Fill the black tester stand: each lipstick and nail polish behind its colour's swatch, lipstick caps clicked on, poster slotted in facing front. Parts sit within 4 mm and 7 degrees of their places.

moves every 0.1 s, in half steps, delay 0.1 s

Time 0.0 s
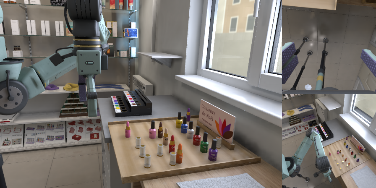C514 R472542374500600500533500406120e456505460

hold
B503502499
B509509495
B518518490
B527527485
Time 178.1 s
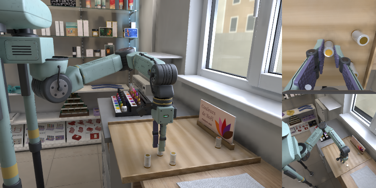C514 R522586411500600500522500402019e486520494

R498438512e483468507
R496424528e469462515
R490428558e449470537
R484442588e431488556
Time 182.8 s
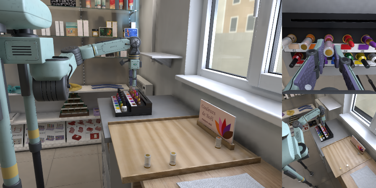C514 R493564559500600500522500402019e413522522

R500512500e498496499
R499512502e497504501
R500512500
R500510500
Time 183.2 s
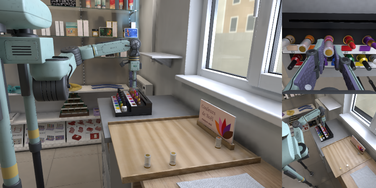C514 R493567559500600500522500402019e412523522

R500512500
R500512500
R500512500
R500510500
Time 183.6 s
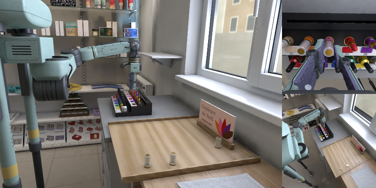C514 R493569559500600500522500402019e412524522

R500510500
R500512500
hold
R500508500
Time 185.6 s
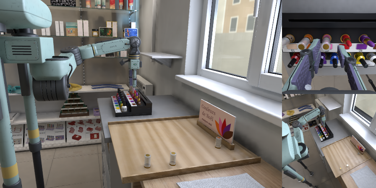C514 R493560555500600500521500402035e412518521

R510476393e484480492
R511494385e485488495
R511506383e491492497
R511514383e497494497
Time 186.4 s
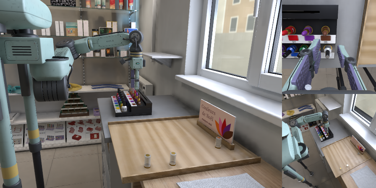C514 R498558510500600501521501402035e410513519

R512514381e535486497
R513514384e541484497
R513514386e548482496
R512514381e565500502
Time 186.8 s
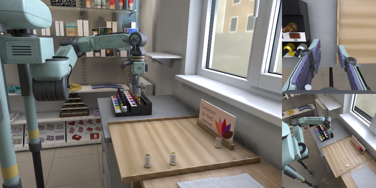C514 R501561486500600501521501402035e418509518

R511514383e575514503
R511514383
R511512385e591506489
R511512383e601512484
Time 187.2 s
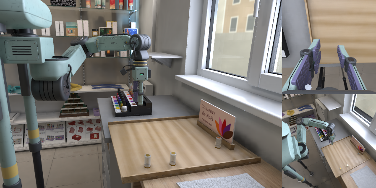C514 R503564462500600501521501402035e435509517

R511514383
R511514385e605504467
R511512383e612510459
R511514385
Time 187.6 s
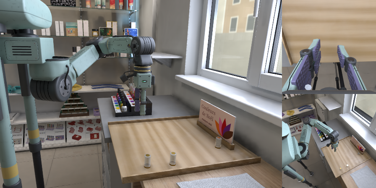C514 R506566441500600501521501402035e452510513

R511514385e607508438
R511512383e607516430
R513514386
R510516387
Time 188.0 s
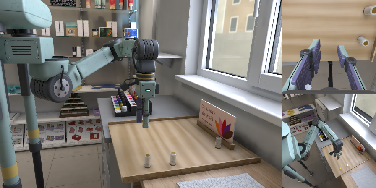C514 R508569414500600501521501402035e480512496

R509524401
R508536422
R507544450
R504538476
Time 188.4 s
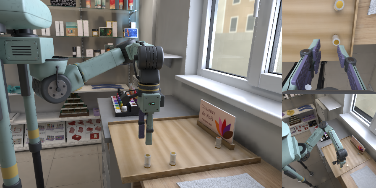C514 R510574396500600501521501402035e491512484

R502524494e505506498
R500512500e499500502
hold
hold
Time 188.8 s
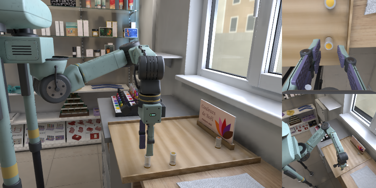C514 R511580393500600500521500402035e493514482

hold
R500510500
R500520500
R500528500
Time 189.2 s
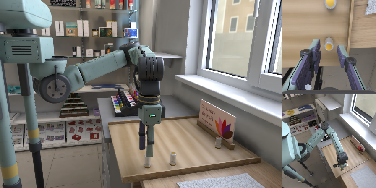C514 R511582393500600500521500402035e493515482

R500528500
R499524502
R499516502
hold
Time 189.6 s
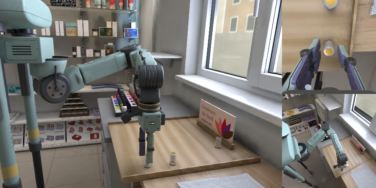C514 R511586393500600500521500402035e494517482

R500504500
hold
hold
R500498500500500500476
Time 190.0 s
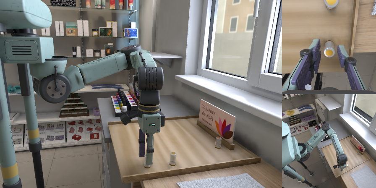C514 R511587393500600500521500402035e494517482

hold
R500500500
hold
hold
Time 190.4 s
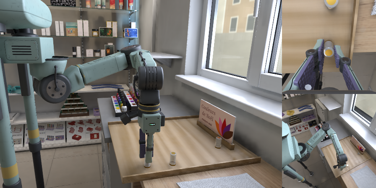C514 R511587393500600500521500402020e494517482

hold
hold
hold
R500498500
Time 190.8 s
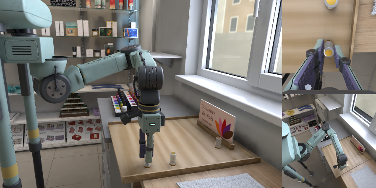C514 R511587393500600500521500402019e494517482

R500484500
R499464502e491478501
R500438513e481470510
R498422529e470468525
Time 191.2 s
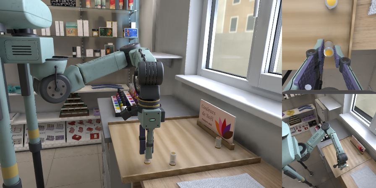C514 R511580394500600500521500402019e492514483

R496428560e452478551
R492444590e434490572
R491464609e422504585
R491476616e415512585
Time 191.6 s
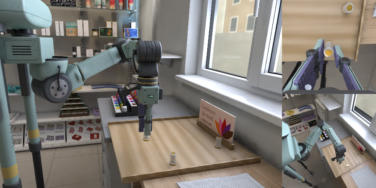C514 R509567410501600499521499402019e480511496

R490484619
R491486618
R491488618
R490486619e406526556
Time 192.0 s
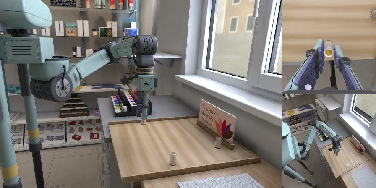C514 R507564435501600499521499402019e461517512

R489486617e404516545
R491486616e395490533
R491486618e398492526
R490484619e399484517
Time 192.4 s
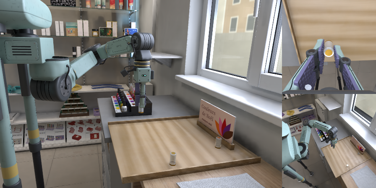C514 R504561459500600499521499402019e439518519

R491486618e410486509
R492486620e421494506
R491486618e435506505
R492486614e437486497
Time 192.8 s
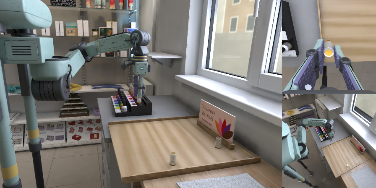C514 R502558480500600499521499402019e426517521

R490486613e445482493
R489484615e461496497
R491486618e472510501
R493486616e477488494
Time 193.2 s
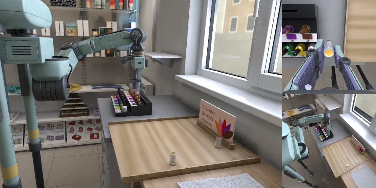C514 R500555504500600499521499402019e414516520

R491486618e481474489
R490484619e490480492
R491488616e502498501
R493494612e509506503
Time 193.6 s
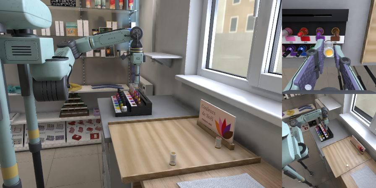C514 R497552531500600499521499402019e411513519

R495516594e511514506
R498534567
R500540536
R502536513
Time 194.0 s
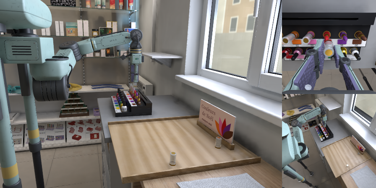C514 R496557546500600499521499402019e412517520

R502520501
R501508498
hold
hold
hold
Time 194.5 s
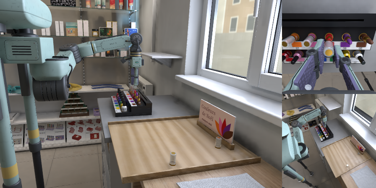C514 R496559546500600500521500402019e412519521

R501504498
R499508497
R499512497
R500512500
R502512501
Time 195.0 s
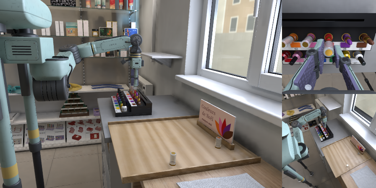C514 R496561546500600500521500402019e411520521

R500512500
R500512500
R500512500
R500512500
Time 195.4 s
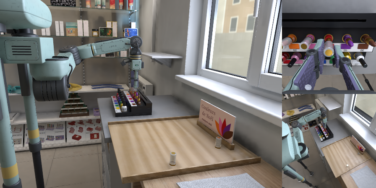C514 R496564546500600500521500402019e411521521

R500512500
R500510500e498498499
R500510500
R500510500
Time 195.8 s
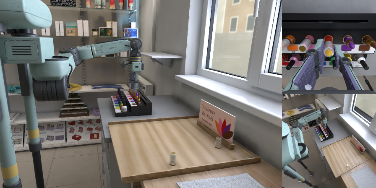C514 R496566546500600500521500402019e410522521

R500514500
R500512500
R500512500
R500510500
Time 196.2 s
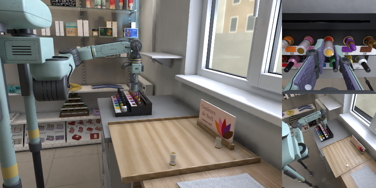C514 R496569546500600500521500402019e410523522

R500512500
R500510500
R500512500
R500514500
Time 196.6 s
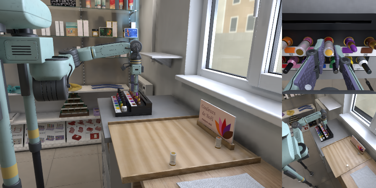C514 R496570546500600500521500402019e410524522

hold
R500508500
R500504500
hold
hold
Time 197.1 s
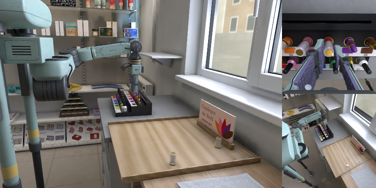C514 R496570546500600500521500402019e410524522

R500500500
hold
hold
hold
R500500500500500500516
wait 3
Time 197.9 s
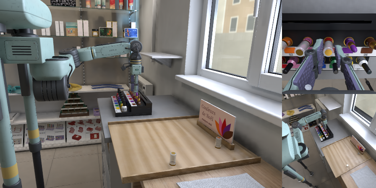C514 R496570546500600500521500402030e410524522

hold
hold
R500496500
R500482500
